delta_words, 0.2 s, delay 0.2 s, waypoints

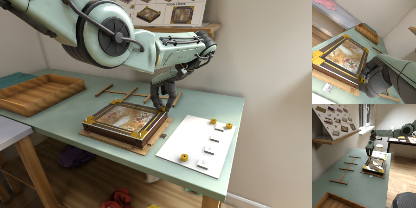R 18 341 635, 0 100 1, -82 0 57, 9, tips 20 41 148, 31 70 149, 7 69 149, -14 51 67. Base. Camera 411, -2 46 89, 100 3 0

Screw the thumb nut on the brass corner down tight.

R away 1 ccw 5 close 9t498522492i497488496m500487494r500500500 B500500500
